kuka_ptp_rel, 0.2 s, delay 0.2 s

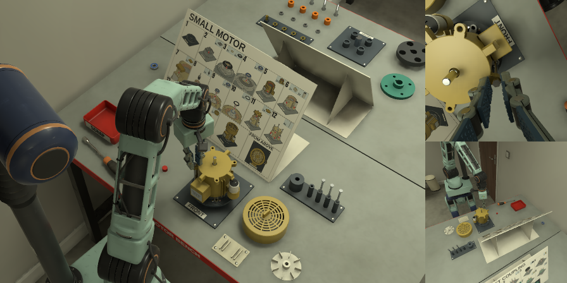R joints -23 19 3 115 -1 45 130, 415 182 180, 0 1 -100, -97 23 0, 16. Torso joints 428. Base. Camera -240 -492 1458, 46 42 -78, 69 -73 1

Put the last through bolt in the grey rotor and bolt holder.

PTP_REL {A1 -0.15, A2 0.02, A3 -0.16, A4 -0.02, A5 0.06, A6 -0.01, A7 1.33}
GRIP(0.0)
